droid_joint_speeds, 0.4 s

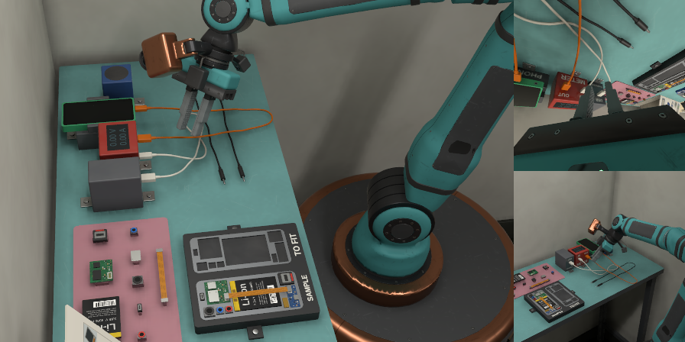R joints 36 -19 125 33 61 -75, 485 -174 918, 49 24 -84, -44 90 0, 22. Camera 940 726 1806, -40 -59 -70, -85 52 5

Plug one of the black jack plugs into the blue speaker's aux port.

[0.03, 0.03, 0.01, 0.04, 0.36, -0.66, 0.80]
